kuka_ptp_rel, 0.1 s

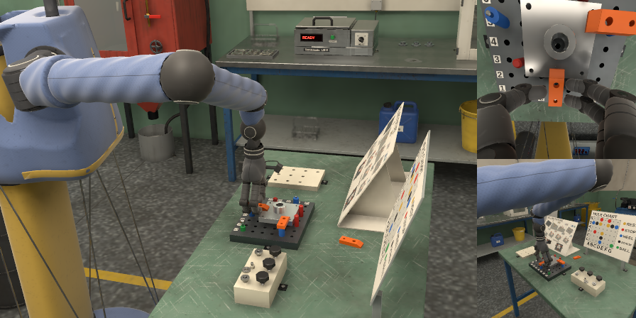R joints 102 30 -119 115 -67 0 -87, 659 -119 53, -1 -3 -100, -19 -98 3, 28, tips 0 -27 157, 15 24 160, -15 24 160. Torso joints 749. Base. Camera 871 -1678 945, -15 90 -42, 99 14 -6

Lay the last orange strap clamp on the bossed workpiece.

GRIP(30.8)
SET_thumb({thumb_x 0.0, thumb_y 0.2, thumb_z 0.9})
SET_middle({middle_x 0.0, middle_y 1.0, middle_z 0.0})
